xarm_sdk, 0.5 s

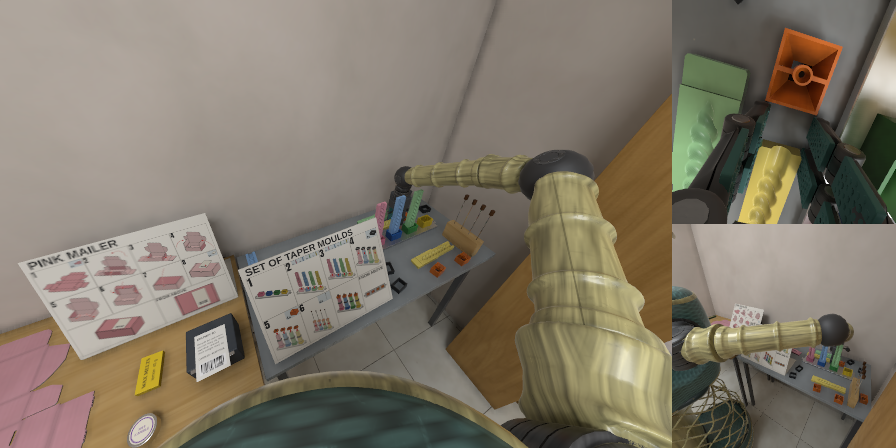R 891 -410 20, 0 0 -100, -95 -32 0, 36. Base. Camera 133 -13 721, 73 -11 -67, -15 -99 0
arm.set_servo_cartesian([891.1, -409.8, 19.8, -180.0, 0.2, -71.3])
arm.set_gripper_position(272)
base.move(0.0, 0.0, 0.0)

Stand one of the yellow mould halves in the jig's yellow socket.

arm.set_servo_cartesian([890.9, -407.9, 67.3, -179.8, 2.9, -71.2])
arm.set_gripper_position(260)
